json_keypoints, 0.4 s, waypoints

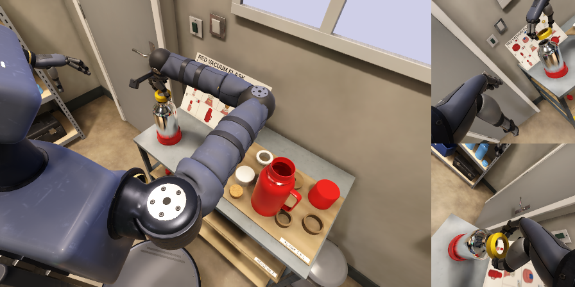R 573 19 271, 19 -15 -97, 61 79 0, 56, tips 15 9 124, 24 81 125, 6 79 125, -10 43 56, -22 42 51. L 529 362 291, 21 -15 -97, -79 55 -26, 96, tips 15 12 123, 21 -106 124, 4 -106 125, -13 -107 122, -28 -104 102. Camera -62 -322 817, 62 12 -78, 23 -97 3
{"right": {"points": [550.6, 36.3, 387.1, 550.3, -11.2, 270.6, 596.3, 48.7, 270.5], "thumb": [14.9, 9.4, 124.3], "index": [23.8, 80.6, 125.2], "middle": [5.9, 79.2, 125.1], "ring": [-10.0, 43.1, 56.0], "little": [-22.0, 42.3, 50.9]}, "left": {"points": [503.7, 379.7, 406.5, 483.2, 394.1, 275.6, 575.2, 330.1, 305.5], "thumb": [15.1, 12.0, 123.1], "index": [21.1, -105.7, 124.2], "middle": [4.0, -106.2, 125.3], "ring": [-12.5, -106.9, 121.5], "little": [-28.1, -104.4, 102.2]}}

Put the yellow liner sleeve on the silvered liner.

{"right": {"points": [557.5, 48.3, 375.6, 562.3, 6.4, 259.2, 599.6, 54.6, 259.3], "thumb": [16.2, 27.5, 122.3], "index": [22.8, 70.2, 124.1], "middle": [5.9, 69.9, 123.2], "ring": [-10.1, 43.3, 56.0], "little": [-21.7, 42.3, 50.8]}, "left": {"points": [503.5, 379.0, 406.5, 482.9, 393.5, 275.7, 575.1, 329.6, 305.5]}}
